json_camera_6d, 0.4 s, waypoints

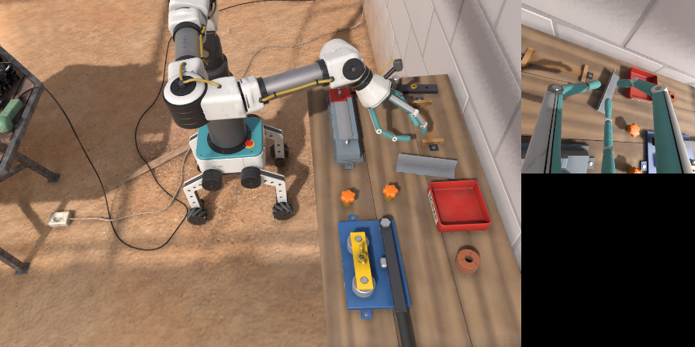R 397 -112 1153, 74 53 40, -26 79 -56, 38, tips 0 -24 200, 23 13 200, -23 13 200. Base. Camera 1865, -11 -59 -80
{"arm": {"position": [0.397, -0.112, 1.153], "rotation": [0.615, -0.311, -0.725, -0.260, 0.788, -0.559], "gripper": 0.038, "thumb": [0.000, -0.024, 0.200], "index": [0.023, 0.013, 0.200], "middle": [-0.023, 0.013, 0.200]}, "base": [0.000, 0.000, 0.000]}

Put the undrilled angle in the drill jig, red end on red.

{"arm": {"position": [0.418, -0.066, 1.170], "rotation": [0.644, -0.297, -0.705, -0.251, 0.788, -0.562], "gripper": 0.016, "thumb": [0.000, -0.012, 0.197], "index": [0.010, 0.006, 0.196], "middle": [-0.010, 0.006, 0.196]}, "base": [0.000, 0.000, 0.000]}
